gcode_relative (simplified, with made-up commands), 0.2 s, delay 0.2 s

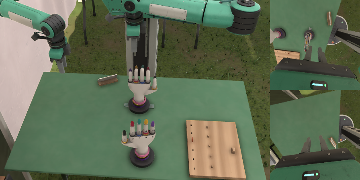R 435 -259 198, -1 1 -100, -100 -8 1, 31. L 386 38 303, -2 0 -100, -100 -8 2, 22. Base. Camera 1388 207 1094, -69 -12 -71, -16 99 -1

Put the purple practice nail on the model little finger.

T2 G91 G1 X-25.6 Y7.7 Z7.4 A-0.1 B-0.6 C0.0 S59.7
